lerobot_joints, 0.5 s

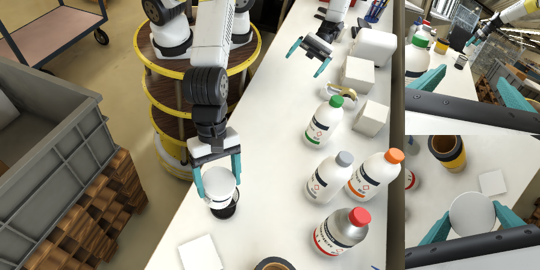R joints -28 49 -51 88 49 40 139, 759 -196 199, 37 2 -93, 4 -100 0, 86. L joints 55 39 -5 129 64 86 20, 422 260 222, 55 -83 -7, -79 -55 27, 110. Camera 1025 -338 773, -58 21 -78, 33 94 1
{"right_j1.pos": -27.8, "right_j2.pos": 49.4, "right_j3.pos": -50.5, "right_j4.pos": 87.6, "right_j5.pos": 49.2, "right_j6.pos": 40.4, "right_j7.pos": 138.8, "right_grip.pos": 78, "left_j1.pos": 55.4, "left_j2.pos": 38.8, "left_j3.pos": -5.0, "left_j4.pos": 129.3, "left_j5.pos": 64.1, "left_j6.pos": 86.4, "left_j7.pos": 19.7, "left_grip.pos": 100}

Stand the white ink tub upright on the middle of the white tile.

{"right_j1.pos": -12.9, "right_j2.pos": 62.6, "right_j3.pos": -47.7, "right_j4.pos": 63.6, "right_j5.pos": 50.4, "right_j6.pos": 47.3, "right_j7.pos": 142.1, "right_grip.pos": 74, "left_j1.pos": 55.4, "left_j2.pos": 38.8, "left_j3.pos": -5.0, "left_j4.pos": 129.2, "left_j5.pos": 64.0, "left_j6.pos": 86.5, "left_j7.pos": 19.7, "left_grip.pos": 100}
